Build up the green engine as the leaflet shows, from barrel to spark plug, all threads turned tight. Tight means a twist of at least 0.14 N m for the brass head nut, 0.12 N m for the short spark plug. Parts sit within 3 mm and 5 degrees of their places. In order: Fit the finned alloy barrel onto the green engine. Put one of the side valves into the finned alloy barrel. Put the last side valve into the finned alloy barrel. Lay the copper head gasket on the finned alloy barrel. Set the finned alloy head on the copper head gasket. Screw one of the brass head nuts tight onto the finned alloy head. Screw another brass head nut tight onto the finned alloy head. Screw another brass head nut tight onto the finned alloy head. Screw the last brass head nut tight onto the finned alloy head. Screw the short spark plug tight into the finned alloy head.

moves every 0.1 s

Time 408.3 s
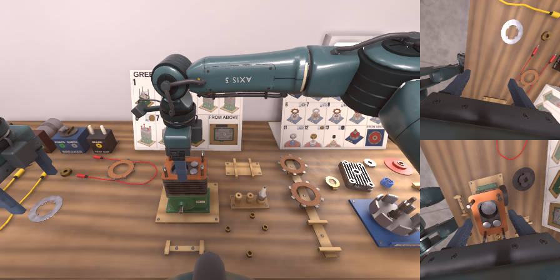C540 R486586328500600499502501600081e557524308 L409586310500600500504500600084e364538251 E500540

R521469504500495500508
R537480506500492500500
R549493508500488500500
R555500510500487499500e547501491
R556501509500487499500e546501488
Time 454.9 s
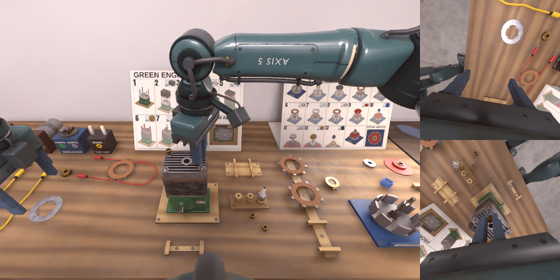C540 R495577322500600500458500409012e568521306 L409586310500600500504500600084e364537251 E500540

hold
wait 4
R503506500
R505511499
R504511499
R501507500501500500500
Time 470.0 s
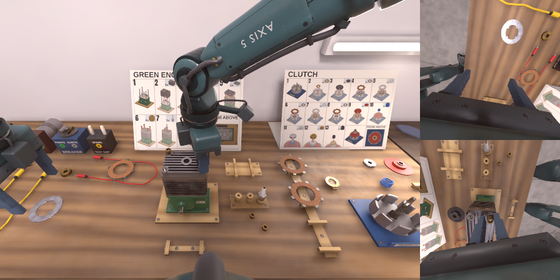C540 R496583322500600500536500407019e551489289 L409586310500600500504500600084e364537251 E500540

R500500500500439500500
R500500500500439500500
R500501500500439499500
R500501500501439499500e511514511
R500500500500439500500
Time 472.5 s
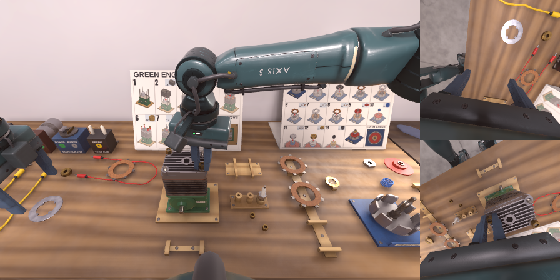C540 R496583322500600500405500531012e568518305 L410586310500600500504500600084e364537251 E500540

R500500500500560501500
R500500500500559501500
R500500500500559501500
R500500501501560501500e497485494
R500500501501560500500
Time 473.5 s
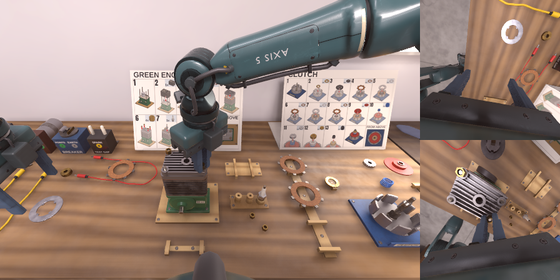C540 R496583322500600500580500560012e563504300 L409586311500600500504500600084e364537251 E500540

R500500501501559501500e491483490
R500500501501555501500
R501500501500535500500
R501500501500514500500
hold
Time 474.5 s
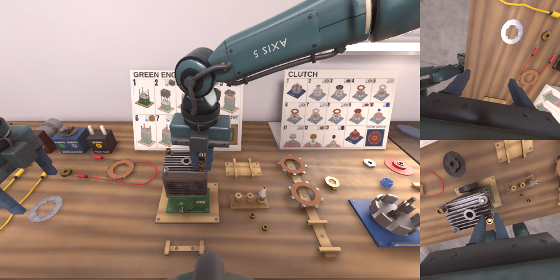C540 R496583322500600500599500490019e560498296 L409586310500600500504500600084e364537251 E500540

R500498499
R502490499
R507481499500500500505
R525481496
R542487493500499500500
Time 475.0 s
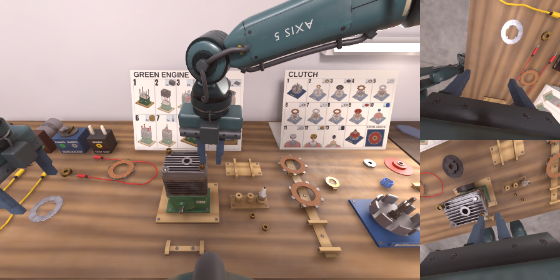C540 R503577321500600500599500490024e565496293 L410586310500600500504500600084e364537251 E500540

R549500492
R545514493500499499500e536500489
R533532495500498499500e522507498
R522546497e510514508
R518554497e508525515
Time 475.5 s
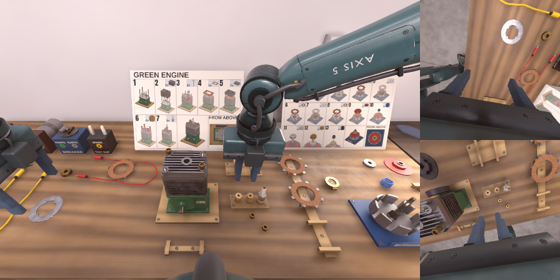C540 R521588317500600500600500492024e581498290 L409586311500600500504500600084e364537251 E500540

R517554497500499500500e514537518
R516551497e520547518
R515547497500499500500e522548514
R512537498e516541509
R508526499e509527505
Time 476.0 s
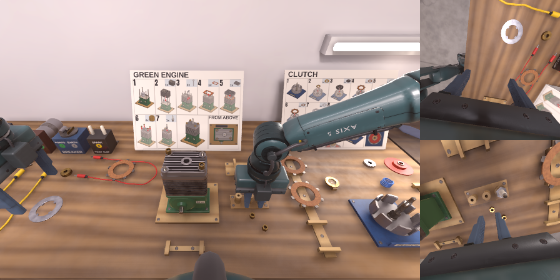C540 R529615315500600500600500494024e590520298 L409586310500600500504500600084e364537251 E500540

R505516500e505515502
R503510500e504511501
R502506500500499500500e506510500
R501503500e504508500
Re502505500
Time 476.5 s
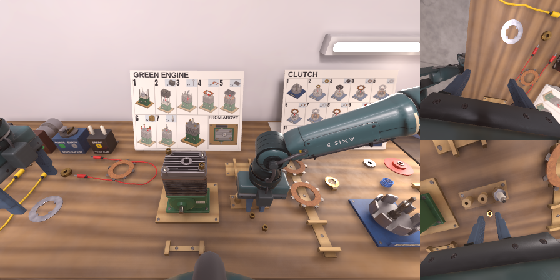C540 R530619315500600500600500495024e593526298 L409586310500600500504500600084e364537251 E500540

hold
R500500500
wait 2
R499508499
R499516498
R499518498
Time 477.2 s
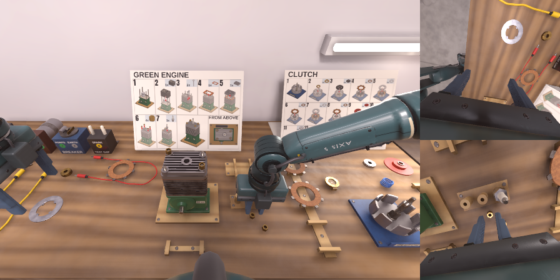C540 R530623315500600500600500495024e592529299 L409586310500600500504500600084e364537251 E500540

R500514499
R500510500
R500507500
R500505500
R500503500
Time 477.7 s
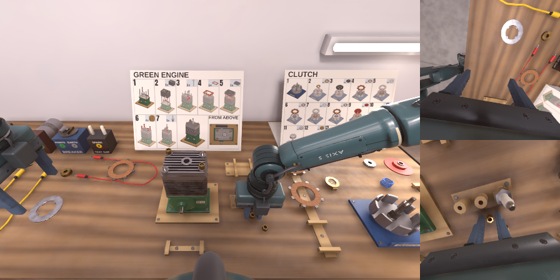C540 R530628315500600500600500495024e591532300 L409586310500600500504500600084e364537251 E500540

hold
hold
R500500500500500500483
hold
hold
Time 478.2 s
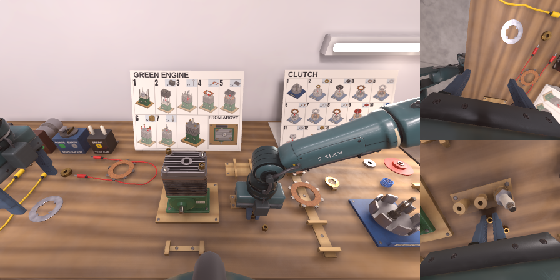C540 R530628315500600500600500494013e591532301 L409586310500600500504500600084e364537251 E500540

hold
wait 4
R499490500500495500500
R498479501500488500500
R496474502500477500500
R494475503500467500500e499485497
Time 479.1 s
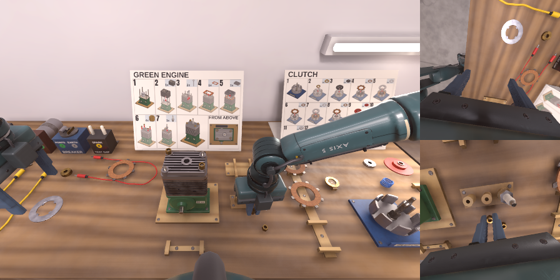C540 R529621315500600500599500513012e592529299 L409586310500600500504500600084e364537251 E500540

R493476503500461500500e497485498
R493476503500459500500
R493476503500459499500
R493475504500459499500
R493475504500459500500
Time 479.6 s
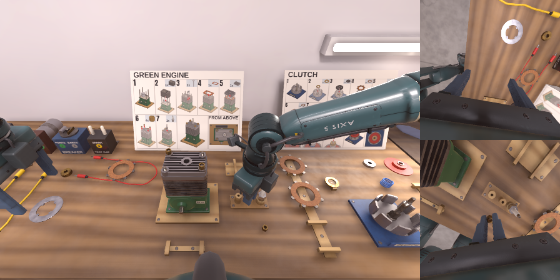C540 R525608317500600500565500576012e591522298 L409586310500600500504500600084e364537251 E500540

R493476504500458500500
R493476503500459500500
R493476503500459499500e498491498
R493476504500459499500e496492499
R493475504500458500500e497494499
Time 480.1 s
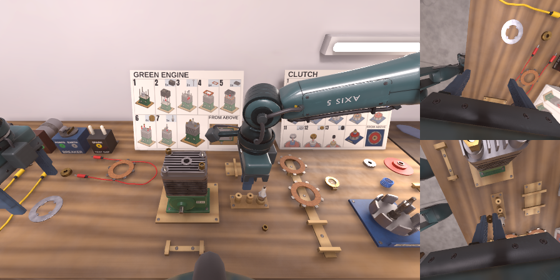C540 R522596319500600501502499600012e590518297 L409586310500600500504500600084e364537251 E500540

R493475503500458500500e498495499
R493476503500458500500e497496500
R493476503500458499500e496496501
R493476504500459499500e495497501
R492477504500459500500e494497501
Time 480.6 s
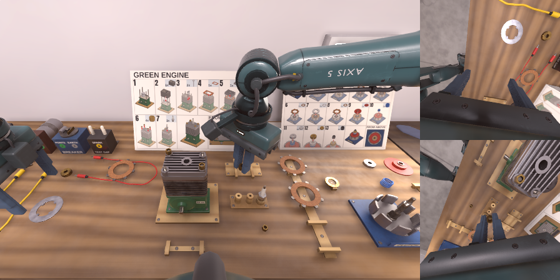C540 R518582321500600500426500568012e588516297 L409586310500600500504500600084e364537251 E500540

R491479504500459500500
R488484506500459500500
R483491508500458500500
R480497510500458500500
R478500511500459499500e477505510
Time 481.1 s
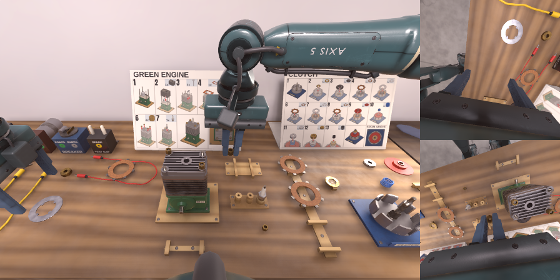C540 R511574325500600500400500498012e582518301 L409586310500600500504500600084e364537251 E500540

R477502511501459500500e476506510
R477503511501459500500e477507509
R478504511500460500500e478508508
R480504510500463500500
R484502508501471500500
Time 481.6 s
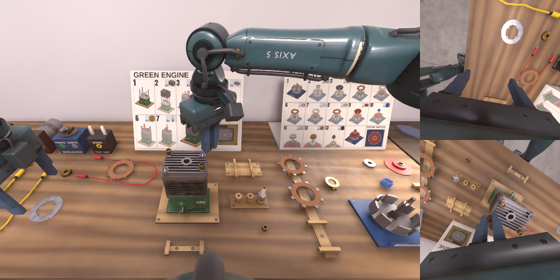C540 R499576331500600499427500432012e570522306 L409586310500600500504500600084e364537251 E500540

R489501505501480500500
R494501503500487500500
R496501502500492500500
R498500501500496500500
R498500501500498500500
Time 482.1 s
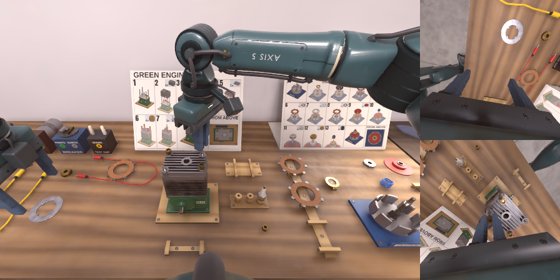C540 R496577333500600500445500417012e566523307 L409586310500600500504500600084e364537251 E500540

R499500501500499500500
hold
hold
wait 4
R502506499
R503512499
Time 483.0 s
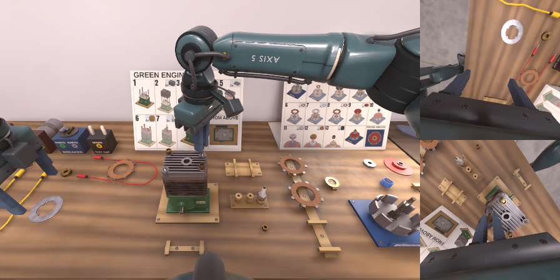C540 R496578333500600500445500416012e566524307 L409586310500600500504500600084e364537251 E500540

R503512499
R501507500
R500506500
R499506500
R500505500
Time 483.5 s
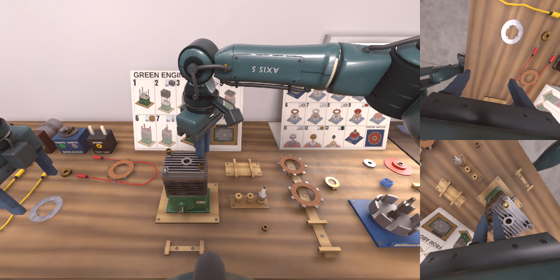C540 R496582333500600500445500416012e567526308 L409586310500600500504500600084e364538251 E500540

hold
hold
R500501500500524500500
R500501500500549500500
R500501500500560501500e499491498
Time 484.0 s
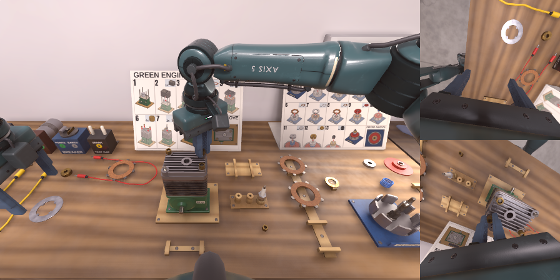C540 R496582333500600500420500439012e567525307 L409586310500600500504500600084e364538251 E500540

R500501500500560501500
R500501500500560501500
R500501500500561501500
R501501500500561501500e499490497
R501501500499560501500
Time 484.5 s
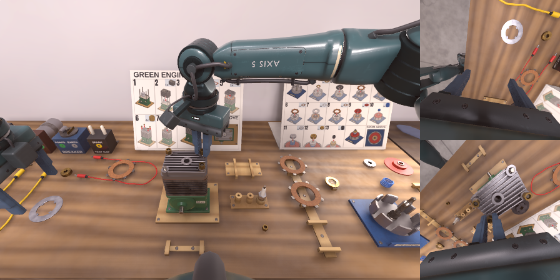C540 R496582333500600500416500554012e566520306 L410586310500600500504500600084e364537251 E500540

R501501500499560501500
R501501500500561500500e497489497
R501500500500560500500
R501500500500560500500
R501500500500560500500e496487495
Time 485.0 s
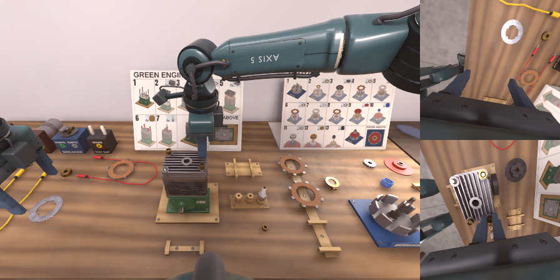C540 R496582333500600500510500599012e565515305 L410586310500600500504500600084e364537251 E500540

R501500500500561501500
R501500500500561501500
R501500500500560501500e495486494
R501500500499560500500
R501500500499560500500
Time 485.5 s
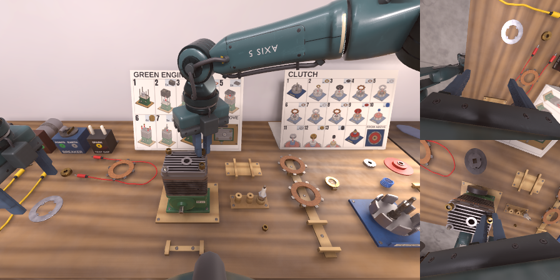C540 R496582333500600500594500535012e562508302 L410586310500600500504500600084e364537251 E500540

R501500500500560500500
R501500500500561500500e491484492
R501500500500560501500
R500500500500560501500
R500500500500560501500
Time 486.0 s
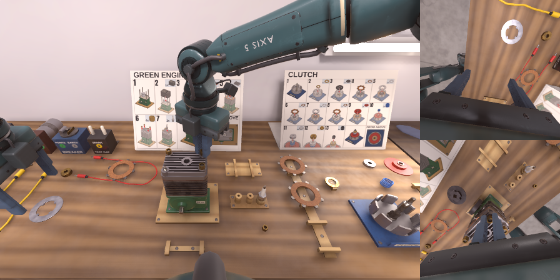C540 R496583333500600500580500440012e557501298 L409586310500600500504500600084e364537251 E500540

R500500500500560501500e486484488
R500500500500560501500
R500500500500556501500
R500499500500536501500
hold
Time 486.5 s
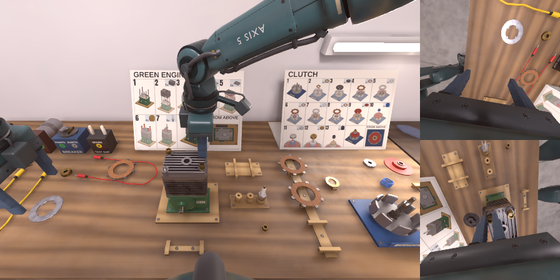C540 R496583333500600500495500400012e550494293 L410586310500600500504500600084e364537251 E500540

hold
hold
R500500500500483500510
R500500500500465500507
R500501499500452500500
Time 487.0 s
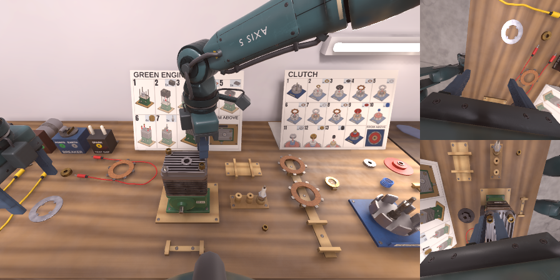C540 R496582333500600500528500404019e552495294 L409586310500600500504500600084e364537251 E500540

R501501499500444499500
R500500500500440499500
R500500501500439500500
R500500500500439500500
R500501500501439500500e509512507
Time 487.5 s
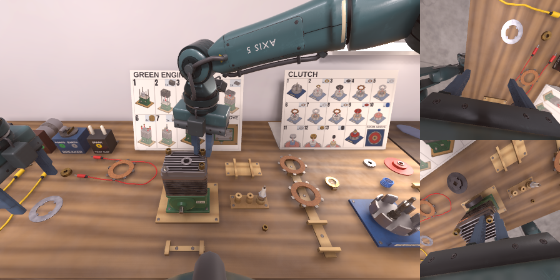C540 R496583333500600500598500481019e559504300 L409586310500600500504500600084e364537251 E500540

R500501500501439500500
R500500500500439499500
R500500500500439499500
R500500500500439500500
R500500499500439500500
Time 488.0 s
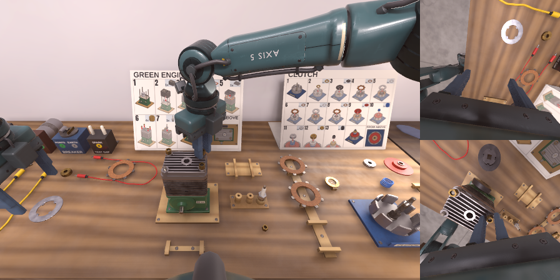C540 R496583333500600500559500581019e563511303 L409586310500600500504500600084e364537251 E500540

R500500500500439500500e504510504
R500500500500439499500
R500500500501439499500
R500501500500439500500
R500501500500439500500
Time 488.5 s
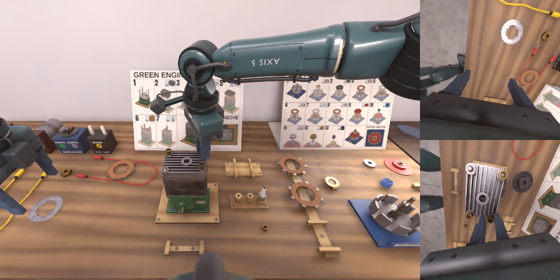C540 R496583333500600500453500588019e565517305 L409586310500600500504500600084e364537251 E500540

R500500500500440500500
R500500500500439500500e501507502
R500500500500439499500
R500500500501439499500
R499500500501439500500
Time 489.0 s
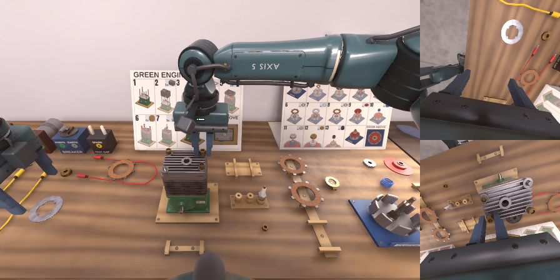C540 R496583333500600500400500496019e566522307 L409586310500600500504500600084e364537251 E500540

R500500500500444500489
R500500500500464500500
R500500500500491500500
R500500500500523500500
R500500500500547500500e498491498
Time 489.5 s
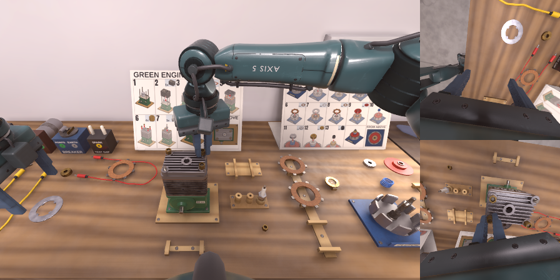C540 R496582333499600500405499468012e567525307 L409586310500600500504500600084e364537251 E500540

R500500500500558500495
R501500500499561500500
R501500500499561500500e498490497
R501500500500562500500
R501500500500562500500
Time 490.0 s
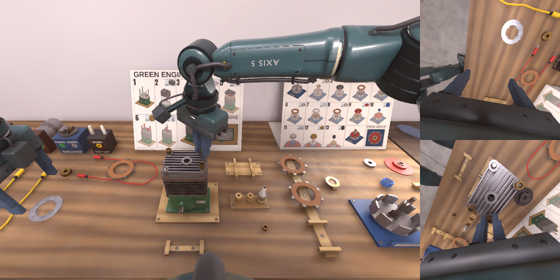C540 R496582333500600500429500570012e566519306 L410586310500600500504500600084e364537251 E500540

R501500500500561501500
R501500500500561501500e498487496
R501500500500561501500
R501500499500561500500
R501500499499561500500
